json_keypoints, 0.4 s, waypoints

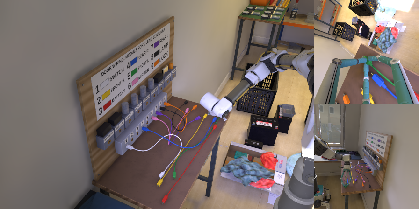R 393 -503 16, -16 -68 -71, 16 70 -70, 6, tips 0 -6 197, 10 4 199, -11 5 198. Base. Camera 269 869 1025, 29 -76 -58, -93 -36 0
{"arm": {"points": [412.3, -420.9, 101.9, 390.5, -511.7, 25.4, 394.8, -493.4, 6.9], "thumb": [0.0, -5.9, 196.7], "index": [10.4, 4.1, 199.0], "middle": [-10.7, 4.5, 198.5]}, "base": [0.0, 0.0, 0.000]}

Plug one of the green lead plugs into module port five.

{"arm": {"points": [442.3, -406.3, 174.9, 436.4, -498.2, 97.1, 437.3, -482.4, 81.5], "thumb": [0.0, 1.1, 195.6], "index": [-10.6, -3.6, 190.0], "middle": [9.4, -2.0, 190.5]}, "base": [0.1, 0.6, 0.000]}
